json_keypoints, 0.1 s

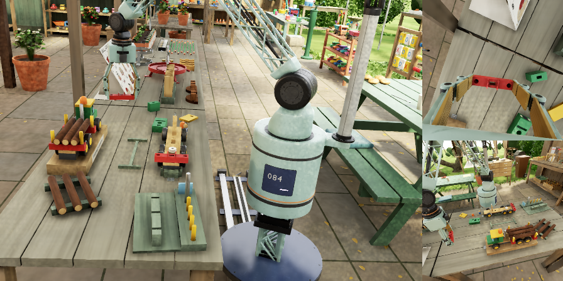R -66 -815 99, 0 -2 -100, -60 80 -1, 115. Base. Camera 1509 122 667, -88 -26 -40, -32 95 7
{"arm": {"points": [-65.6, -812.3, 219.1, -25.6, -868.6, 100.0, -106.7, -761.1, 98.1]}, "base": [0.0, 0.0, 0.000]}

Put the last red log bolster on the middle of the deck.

{"arm": {"points": [-34.7, -774.5, 235.3, 1.3, -825.3, 115.2, -71.3, -723.6, 115.4]}, "base": [0.0, 0.1, 0.000]}
